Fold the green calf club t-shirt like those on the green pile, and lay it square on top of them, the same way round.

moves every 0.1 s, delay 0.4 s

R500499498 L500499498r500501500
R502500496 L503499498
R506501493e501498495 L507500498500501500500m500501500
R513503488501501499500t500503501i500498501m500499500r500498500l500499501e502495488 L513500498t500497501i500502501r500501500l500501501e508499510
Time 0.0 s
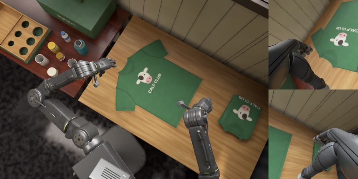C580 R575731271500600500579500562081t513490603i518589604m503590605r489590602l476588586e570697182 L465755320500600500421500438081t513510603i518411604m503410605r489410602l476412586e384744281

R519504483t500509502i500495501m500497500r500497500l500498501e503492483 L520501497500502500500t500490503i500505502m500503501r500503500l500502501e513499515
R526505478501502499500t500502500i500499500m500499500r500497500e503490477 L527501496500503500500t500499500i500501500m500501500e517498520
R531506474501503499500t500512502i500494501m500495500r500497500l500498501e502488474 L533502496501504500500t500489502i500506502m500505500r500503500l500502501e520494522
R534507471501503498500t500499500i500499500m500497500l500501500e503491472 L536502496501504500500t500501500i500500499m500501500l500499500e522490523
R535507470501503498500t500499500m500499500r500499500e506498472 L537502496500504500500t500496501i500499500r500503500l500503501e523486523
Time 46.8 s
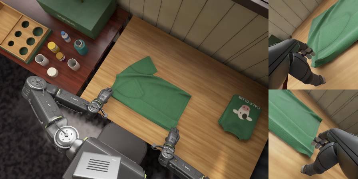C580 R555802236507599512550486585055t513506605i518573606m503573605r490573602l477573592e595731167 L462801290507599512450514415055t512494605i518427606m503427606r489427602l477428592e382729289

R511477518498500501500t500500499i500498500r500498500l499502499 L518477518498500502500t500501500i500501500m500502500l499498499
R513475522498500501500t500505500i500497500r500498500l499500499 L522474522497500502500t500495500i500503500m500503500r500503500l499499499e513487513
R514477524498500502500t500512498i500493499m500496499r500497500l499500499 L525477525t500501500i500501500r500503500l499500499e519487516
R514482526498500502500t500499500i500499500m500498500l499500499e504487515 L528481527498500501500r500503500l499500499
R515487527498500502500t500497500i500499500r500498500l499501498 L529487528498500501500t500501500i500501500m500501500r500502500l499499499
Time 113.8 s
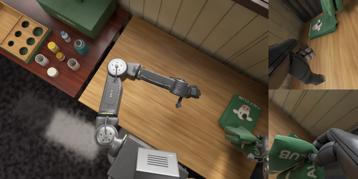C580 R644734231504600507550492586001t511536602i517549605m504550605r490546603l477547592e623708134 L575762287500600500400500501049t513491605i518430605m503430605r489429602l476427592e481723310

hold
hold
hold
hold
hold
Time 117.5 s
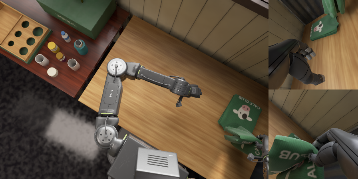C580 R644734231504600507550492586001t511536602i517549605m504550605r490546603l477547592e623708134 L577758288504600500400504502049t513491605i518430605m503430605r489429602l476427592e480722311

L511456513499503487500
L511457513499504487500
L510460512499503488500e500490501
L509465511499503489500e503493500
L506472508499502491500e502495500
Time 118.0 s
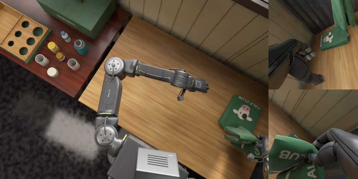C580 R644734231504600507550492586001t511536602i517549605m504550605r490546603l477547592e623708134 L582741293520598498402520506049t513491605i518430605m503430605r489429602l476427592e479719311

L504478506500502493500
L502487503500501496500
hold
hold
hold
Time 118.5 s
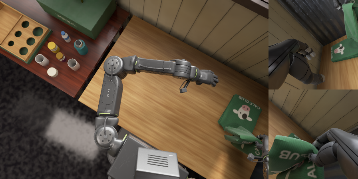C580 R644734231504600507550492586001t511536602i517549605m504550605r490546603l477547592e623707134 L587726298535593496407536511049t513491605i518430605m503430605r489429602l476427592e479716311

hold
R498500500499500500500
R499502500498500501500
R500504500496500502500
R500506500494500504500
R500508500493500504500
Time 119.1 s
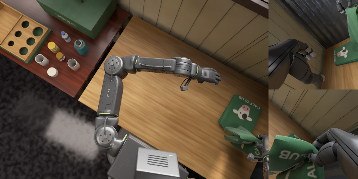C580 R644734231504600507550492586001t511536602i517549605m504550605r490546603l477547592e623707134 L588724298537593496408537511049t513491605i518430605m503430605r489429602l476427592e480716311

R501509499492500505500
R501510500491500505500
R501511500490500505500
R501511500490500505500m500494498
R501511500491501505500
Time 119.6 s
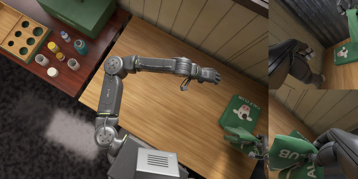C580 R645738231498600498550503586001t511536602i517549605m504550605r490546603l477547592e625708137 L588724298537593496408537511049t513491605i518430605m503430605r489429602l476427592e480716311

R501510500491501505500
R501509499492500505500l500499500
R500506500494500504500r500499500
R500504500496500502500
R499502500497500501500
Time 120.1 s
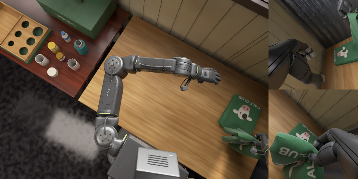C580 R646742230491599486550517585001t511536602i517549605m504549605r490546603l477547592e629709143 L588724298537593496408537511049t513491605i518430605m503430605r489429602l476427592e480716311

hold
hold
hold
hold
hold
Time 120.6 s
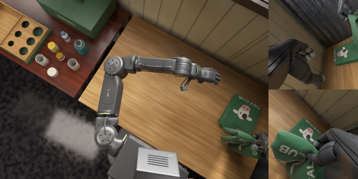C580 R646745230488597479549525583001t511536602i517549605m504549605r490545603l477546592e631710146 L588724298537593496408537511049t513491605i518430605m503430605r489429602l476427592e480716311

hold
R498501499
R498504498
R498508497
R497511497
R497514498499500500500
R497515499499500501500
R498515500
R500515501499500501500
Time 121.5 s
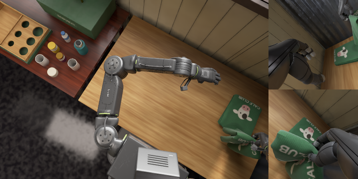C580 R646747230488597479549524583001t511536602i517549605m504549605r490545603l477546592e630709145 L588724298537593496408537511049t513491605i518430605m503430605r489429602l476427592e480716311

R502514504498500501500
R504512509497500501500
R506509512
R507505514498500501500
R507502514498500501500
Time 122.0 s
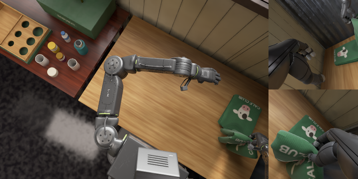C580 R646753230486596477549526583001t511536602i517549605m504549605r490545603l477546592e631710146 L588724298537593496408537511049t513491605i518430605m503430605r489429602l476427592e480716311

R508500515498500501500
R508499515498500501500
R509498516498500501500
R508498516498500501500
R508498516498500501500
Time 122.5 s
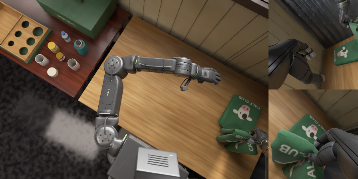C580 R649756235484595474548530582001t511536602i517549605m504549605r490545603l477546592e634712153 L588724298537593496408537511049t513491605i518430605m503430605r489429602l476427592e480716311

R508499516498500501500e507500522
R508500515498500501500e506497521
R508500515498500500500e506496521
R508501515498500500500e505497521
R508501515498500500500e505497522
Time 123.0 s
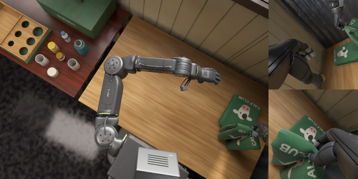C580 R653756242482594471548534581001t511536602i517549605m504549605r490545603l477546592e637714162 L588724298537593496408537511049t513491605i518430605m503430605r489429602l476427592e480716311

R508501515
R507502514499500500500
R506502512499500501500
R505502509
R503501507499500500500e502498512
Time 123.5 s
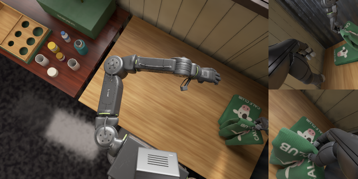C580 R657757248481593468547537580001t511536602i517549605m504549605r490545603l477546592e639713170 L588724298537593496408537511049t513491605i518430605m503430605r489429602l476427592e480716311

Re501497508
hold
R499499500
hold
hold
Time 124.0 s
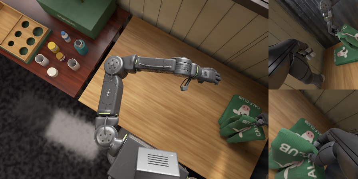C580 R659758253480592466547539579001t511536602i517549605m504549605r490545603l477546592e639713176 L588724298537593496408537511049t513491605i518430605m503430605r489429602l476427592e480716311

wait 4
R500500502
R501501504
R503502508e501496513 Le501500500
R505504511499500501500e500496516
R507505514e500494521
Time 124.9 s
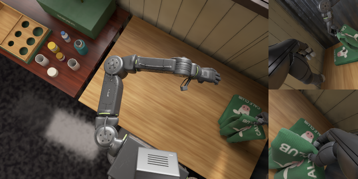C580 R660758253480592466547539579001t511536602i517549605m504549605r490545603l477546592e639712176 L588724298537593496408537511049t513491605i518430605m503430605r489429602l476427592e480716311

R508507515e500494523 Le500499500
R508508516499500500500e500494525
R508509516e499494525
R509509515499500500500e498496524
R509510515
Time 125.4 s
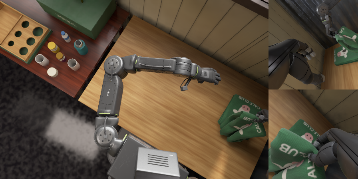C580 R662761258479591465546541579001t511536602i517549605m504549605r490545603l477546592e639711182 L588724298537593496408537511049t513491605i518430605m503430605r489429602l476427592e480716311

R508510515
R507511515
R507512514
R507513513
R507513513
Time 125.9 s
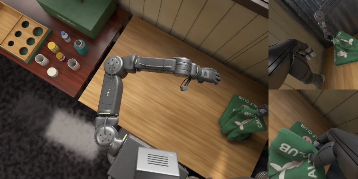C580 R666765264478591464546542578001t511536602i517549605m504549605r490545603l477546592e639710191 L588724298537593496408537511049t513491605i518430605m503430605r489429602l476427592e480716311

R506514513
R506515512
R506515512
R506515512501500499500
R505515511
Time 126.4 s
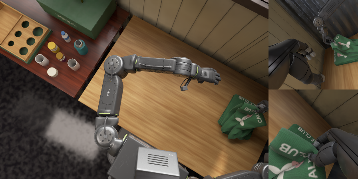C580 R670772271478591464546542578001t511536602i517549605m504549605r490545603l477546592e637713200 L588724298537593496408537511049t513491605i518430605m503430605r489429602l476427592e480716311

R505516510501501498500
R505516510502500498500
R505517510502500498500
R504517509
R503516508502500498500
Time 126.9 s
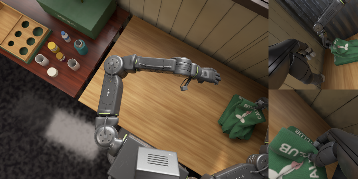C580 R673778276479591465546541579001t511536602i517549605m504549605r490545603l477546592e635717208 L588724298537593496408537511049t513491605i518430605m503430605r489429602l476427592e480716311

R502514507
R502511504
R501508503
hold
hold
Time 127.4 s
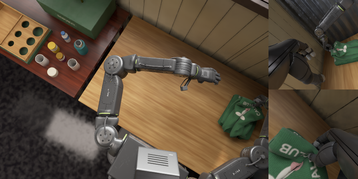C580 R675786280480592467547538580001t511536602i517549605m504549605r490545603l477546592e631721215 L588724298537593496408537511049t513491605i518430605m503430605r489429602l476427592e480716311

hold
R498499499
hold
hold
hold
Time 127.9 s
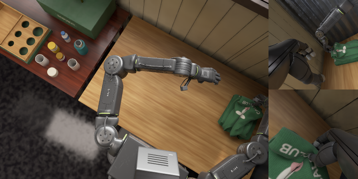C580 R676788281481593467547538580001t511536602i517549605m504549605r490545603l477546592e629723218 L588724298537593496408537511049t513491605i518430605m503430605r489429602l476427592e480716311

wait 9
R498501499501500499500
R499503500502500499500
R500507502504500498500
R501509503505500497500
R501511504506500496500
R501511503507500496500
R500510503507500496500
R500507503506500496500
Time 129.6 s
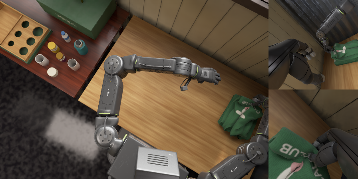C580 R677790282483594470548534581001t511536602i517549605m504549605r490545603l477546592e630724217 L588724298537593496408537511049t513491605i518430605m503430605r489429602l476427592e480716311

R500505502505500497500i500489496
R499503501504500498500
hold
hold
hold
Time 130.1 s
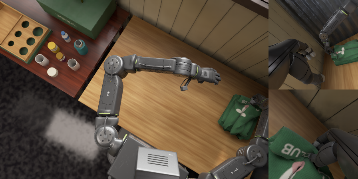C580 R678794284488597479549524584001t511536602i518549605m504549605r490545603l477546592e631727214 L588724298537593496408537511049t513491605i518430605m503430605r489429602l476427592e480716311

hold
R499499499
hold
R499499500t503514494
R499499502502500498500t502507498i499493498m500496499r500501499l500502500
R500498504503500498500t501495501i499502500m499502500r500507499l499508500
R501498504504500497500t501489502i500506500m499505500l500510500
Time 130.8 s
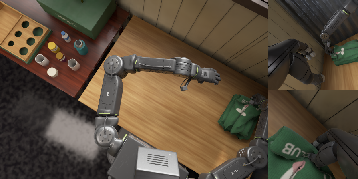C580 R678795284488597481549523584001t512536602i518549605m504549605r490545603l477546592e631727213 L588724298537593496408537511049t513491605i518430605m503430605r489429602l476427592e480716311

R502498505505500497500i500504500r500507500l500506500
R502499505505500497500t501486501i500509500m500508500r500509500l500508500
R502499505505501497500t500494500i500503500m500503500r500505500l500504500
R502499505504501497500t500494500i500505500m500505500r500506500l500506500
R502499505504500497500
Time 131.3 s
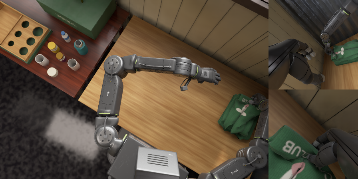C580 R679795285491598484550519585011t512529604i518552605m503552605r490551602l477554592e631727212 L588724298537593496408537511049t513491605i518430605m503430605r489429602l476427592e480716311

R503499506505500497500t500497500i500504500m500504500r500504500l500504500
R503499507505500497500t500497500i500503500m500503500r500503500l500504500
R503498507505500497500
R503498507505500497500t500497500i500503500m500503500r500503500l500503500
R502498506505500497500
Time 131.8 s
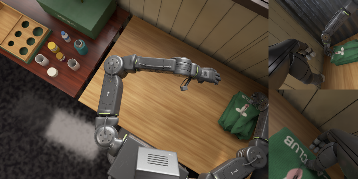C580 R681795288494599490551511585028t513519604i518559605m503560605r490560602l477561592e631728213 L588724298537593496408537511049t513491605i518430605m503430605r489429602l476427592e480716311

R502498506504500497500t500497500i500503500m500503500r500503500l500502500
R501498504504500497500
R501498503504500497500l500502500
R499498501504500497500r500501500
R499498500504500498500
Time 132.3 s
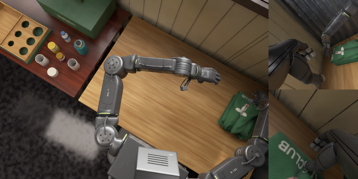C580 R683795292498600497551503586036t512515604i518564605m503564605r490564602l477566592e630730214 L588724298537593496408537511049t513491605i518430605m503430605r489429602l476427592e480716311

R498496499503500498500
R498494499503500499500
R498492499502500499500
R498490498502500499500
R497488499
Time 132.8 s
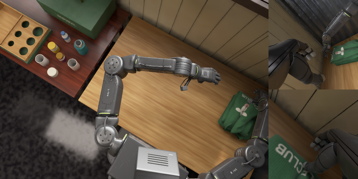C580 R684794293502600503551496586039t512513604i518565605m503565605r489566602l477568592e631730212 L588724298537593496408537511049t513491605i518430605m503430605r489429602l476427592e480716311

R497486499502500499500
R498484498
R497482498502500499500e505489495
R497481498
R497480498502500499500
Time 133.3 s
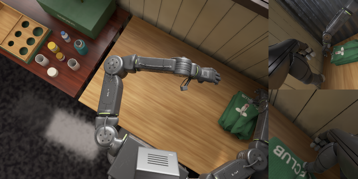C580 R683791293503600506551494586039t512513604i518565605m503565605r489566602l477568592e633728209 L588724298537593496408537511049t513491605i518430605m503430605r489429602l476427592e480716311

R497480498
R498482497501500499500
R498487498501500499500
hold
hold
